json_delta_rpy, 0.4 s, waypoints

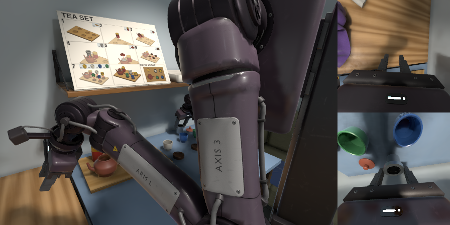R 517 -448 71, 39 -16 -91, 38 93 0, 56. L 414 345 190, 45 24 -86, 87 -34 36, 30. Base. Camera -45 486 502, 55 -78 -31, -81 -59 5

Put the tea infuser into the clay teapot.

{"right": {"position": {"x": 38.3, "y": 142.5, "z": 9.3}, "rotation": {"roll": 0.2, "pitch": -0.1, "yaw": 15.2}, "grip": 0.45}, "left": {"position": {"x": 0.1, "y": 0.5, "z": -0.3}, "rotation": {"roll": -0.1, "pitch": 0.0, "yaw": 0.0}}}
